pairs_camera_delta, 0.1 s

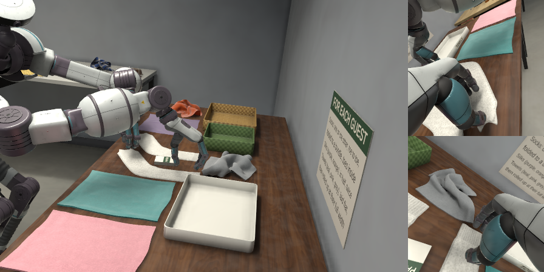R -59 92 1363, -8 94 33, 99 12 -10, 53, tips 22 20 153, 30 94 155, 6 94 155. L -302 21 1511, -9 94 32, -48 -32 82, 50, tips 21 -23 153, 30 -93 154, 6 -93 155. Base. Camera 1402, 9 -94 -33

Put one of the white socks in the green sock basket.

R: position x=+0 y=+6 z=+3 rotation rx=-0.3 ry=+0.1 rz=-0.4 grip=-3 thumb thumb_x=+0 thumb_y=+2 thumb_z=+0 index index_x=+0 index_y=-2 index_z=+0 middle middle_x=+0 middle_y=-1 middle_z=+0 | L: position x=+0 y=+6 z=+1 thumb thumb_x=+0 thumb_y=+0 thumb_z=+0 index index_x=+0 index_y=+0 index_z=+0 middle middle_x=+0 middle_y=+0 middle_z=+0 | base forward=+0 left=+0 turn_left=+0.0
